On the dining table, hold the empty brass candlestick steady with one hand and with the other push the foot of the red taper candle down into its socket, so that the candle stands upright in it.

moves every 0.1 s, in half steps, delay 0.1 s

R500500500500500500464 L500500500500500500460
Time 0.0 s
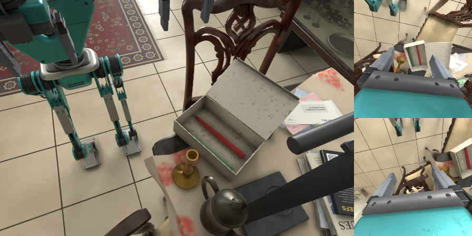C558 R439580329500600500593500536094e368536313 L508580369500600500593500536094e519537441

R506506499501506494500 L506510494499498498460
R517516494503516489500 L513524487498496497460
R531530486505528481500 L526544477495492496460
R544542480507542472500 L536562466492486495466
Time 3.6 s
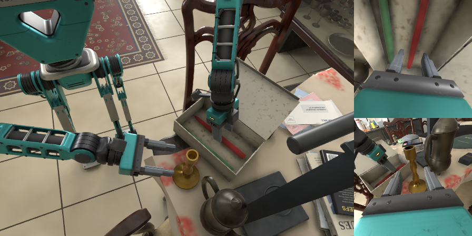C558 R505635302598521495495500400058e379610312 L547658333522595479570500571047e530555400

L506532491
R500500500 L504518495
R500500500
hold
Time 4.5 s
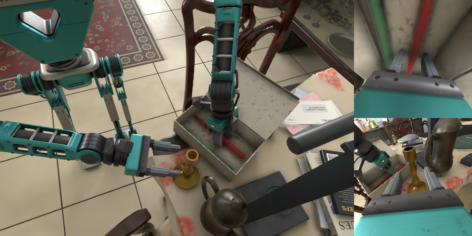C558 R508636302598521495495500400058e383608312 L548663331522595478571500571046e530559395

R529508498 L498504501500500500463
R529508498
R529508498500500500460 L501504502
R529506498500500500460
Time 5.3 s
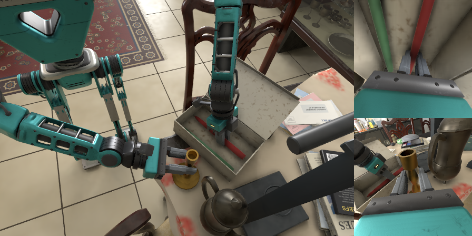C558 R519638301598520495495500400032e399600318 L548663331522595478571500571018e530559396

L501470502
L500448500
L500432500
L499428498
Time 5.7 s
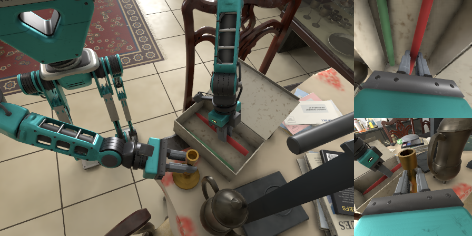C558 R519638301598520495495500400022e399600319 L548655332522595478571500571019e531556399

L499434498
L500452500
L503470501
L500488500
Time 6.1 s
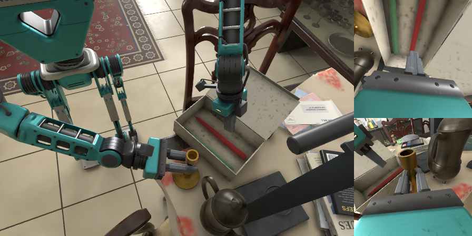C558 R519638301598520495495500400021e399600319 L548643332522595478571500571000e530551406

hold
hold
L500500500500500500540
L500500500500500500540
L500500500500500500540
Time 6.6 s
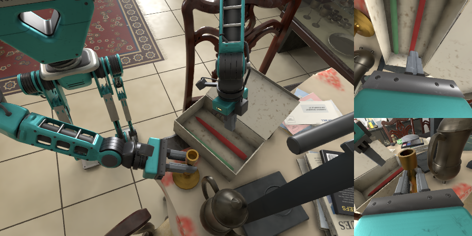C558 R519638301598520495495500400021e399600319 L548642332522595478571500571000e530551406

L500500500500500500540
L500500500500500500539
hold
hold
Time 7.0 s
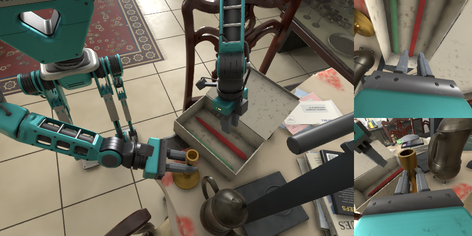C558 R519638301598520495495500400021e399600319 L548641332522595478571500571031e530551406

hold
hold
hold
L500502500
L496516505
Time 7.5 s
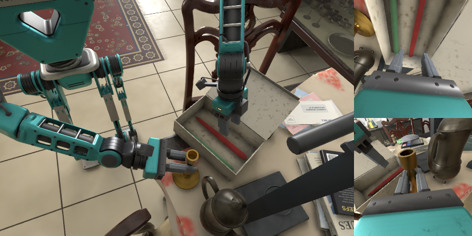C558 R519638301598520495495500400021e399600319 L548641332522595478571500571047e530551406

L493536507
L494560506
L498576501
L503570498
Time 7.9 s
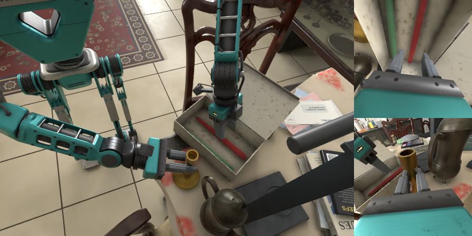C558 R519638301598520495495500400021e399600319 L547649333522595478571500571047e530553404

L507554493
L506536491
L506526494
L502514496
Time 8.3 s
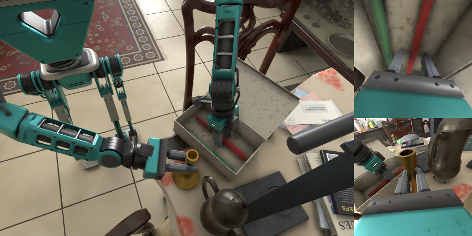C558 R519638301598520495495500400021e399600318 L548662331522595478571500571047e531559397

hold
L500502500
hold
L500502500500500500460
L500502500500500500460
L500502500500500500460
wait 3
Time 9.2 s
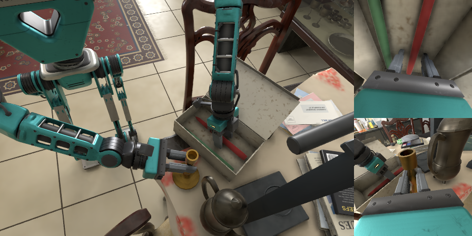C558 R519638301598520495495500400021e399600318 L548663331522595478571500571047e530560395

L500502500500500500460
L503502501500500500465
hold
hold
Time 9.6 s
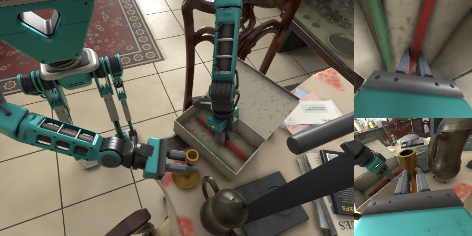C558 R519638301598520495495500400021e399600318 L548663331522595478571500571019e530560395

hold
L500488500
L500472500
L500450500
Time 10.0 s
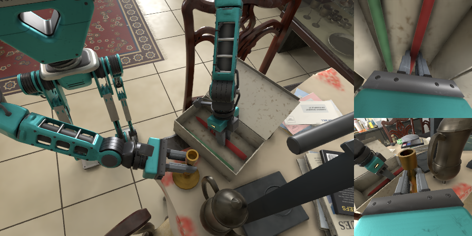C558 R519638301598520495495500400021e399600318 L548663331522595478571500571018e531559396

L500432500
L500428500
L500434500
L500450500
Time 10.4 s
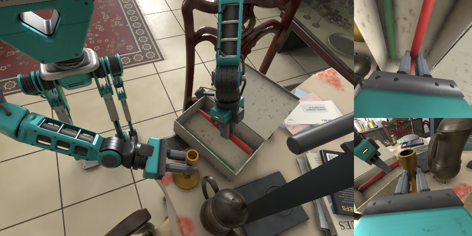C558 R519638301598520495495500400021e399600319 L548651331522595478571500571018e531554403

L500468500
L500484500
hold
hold
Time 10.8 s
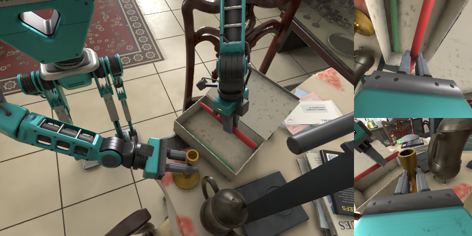C558 R519638301598520495495500400021e399600319 L548641331522595478571500571018e530551406

hold
L496488493493490504500
L490476487486480511500
L482462483475468517500
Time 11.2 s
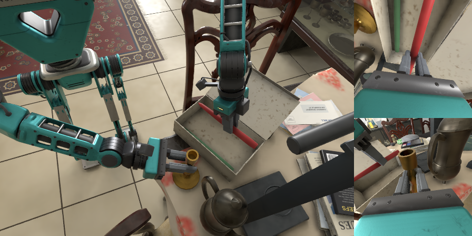C558 R519638301598520495495500400021e399600319 L548639330521595476567504574018e530551407

L476452477470458523500
L473446475467454527500
L472446473466454528500
L473446472465454531500
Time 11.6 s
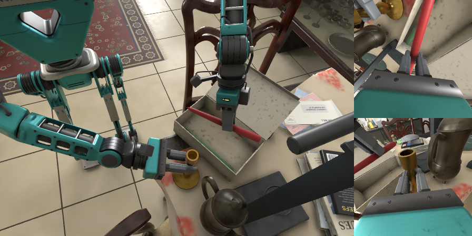C558 R519638301598520495495500400021e399600319 L542629325514591460537533587018e531551414

L474448473465454535500
L474450473467456539500
L474452473468458540500
L473454472470458542500
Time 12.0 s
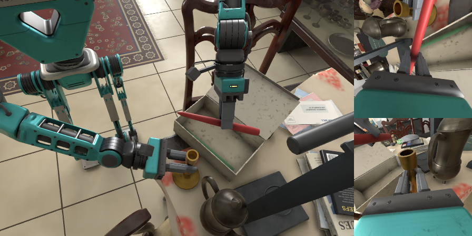C558 R519638301598520495495500400021e399600319 L537617319508581441495559581018e531553422

L473456475472460546500
L473458475473464547500
L473458475474466549500
L473460475475466551500
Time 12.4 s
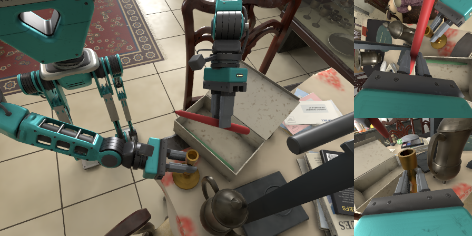C558 R519638301598520495495500400021e399600319 L531608313501568427452565559018e532555426

L473462475474468553500
L474466476475472555500
L475468478477476554500
L480476482483482545500
